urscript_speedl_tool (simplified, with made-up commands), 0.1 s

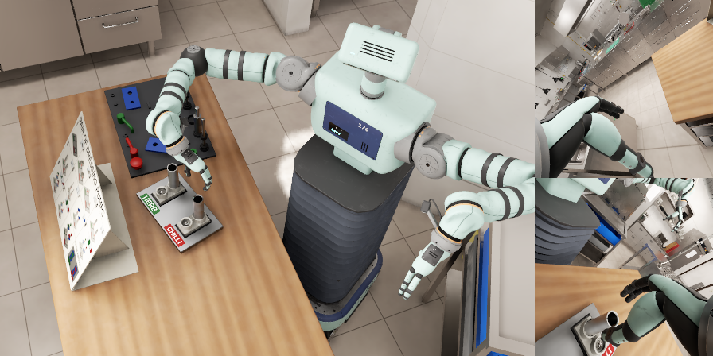R -118 1355 979, 3 100 -6, 80 -6 -60, 57, tips 13 4 105, 18 74 106, 4 73 106. L 406 1178 596, 0 100 0, 62 0 79, 81, tips 13 10 103, 18 -89 104, 3 -90 105. Base. Camera 1544, 5 81 59, 100 -6 0

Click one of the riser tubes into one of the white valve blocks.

right: speedl(in_tool([0.173, -0.153, -0.038, -0.11, 0.01, -0.10]), a=5)
right: rq_move(75)
right: set_thumb([0.000, 0.000, 0.000])
right: set_index([0.000, 0.000, 0.000])
right: set_middle([0.000, 0.000, 0.000])
left: speedl(in_tool([0.000, 0.000, 0.000, 0.00, 0.00, 0.00]), a=5)
left: rq_move(0)
left: set_thumb([0.000, 0.000, 0.000])
left: set_index([0.000, 0.000, 0.000])
left: set_middle([0.000, 0.000, 0.000])
set_base([0.000, 0.000, 0.00])
